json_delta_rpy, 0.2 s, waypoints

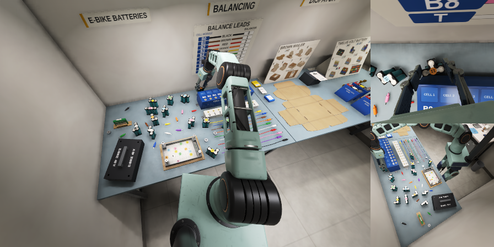R 775 104 88, 21 15 -97, 59 -81 0, 60. Base. Camera -9 142 735, 56 6 -83, 10 -99 0

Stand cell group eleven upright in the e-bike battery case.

{"arm": {"position": {"x": 0.0, "y": 0.0, "z": 17.0}, "grip": 0.35}}
